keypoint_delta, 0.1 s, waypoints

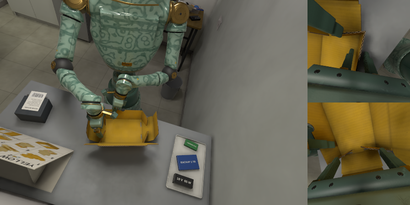R -107 816 388, 15 99 2, 5 1 -100, 110. L -66 863 488, -24 91 -35, -6 34 94, 28. Base. Camera 901, 16 82 56, 98 -19 0

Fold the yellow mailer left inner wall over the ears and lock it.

R499507499498499498500501507 L510460511500500498500500498 B500500500
